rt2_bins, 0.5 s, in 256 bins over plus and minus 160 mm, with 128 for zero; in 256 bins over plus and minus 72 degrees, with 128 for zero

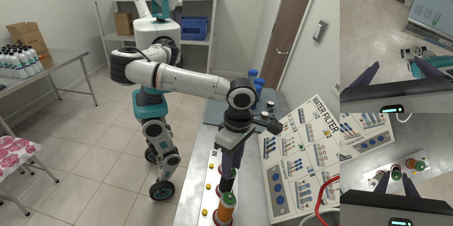R 157 -682 163, 4 -9 -100, -86 -52 1, 45. L 223 298 377, 0 0 -100, 0 -100 0, 128. Base. Camera -83 -976 633, 15 79 -59, 98 -21 -3

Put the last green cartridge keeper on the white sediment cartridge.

0 139 147 159 129 128 129 166 128 128 128 128 128 128 0 128 128 128
